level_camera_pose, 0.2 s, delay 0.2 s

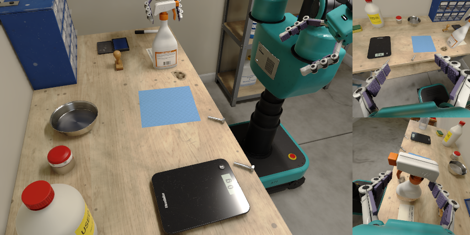R -39 411 973, 20 57 -79, -97 0 -25, 100. L 300 351 606, -80 60 -2, -19 -23 95, 116. Camera 615, 0 69 72, 100 0 0
R490603493520557421403500475100 L575588401420560498481477595116

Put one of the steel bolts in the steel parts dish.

R488598504 L570599390426566507496484599110
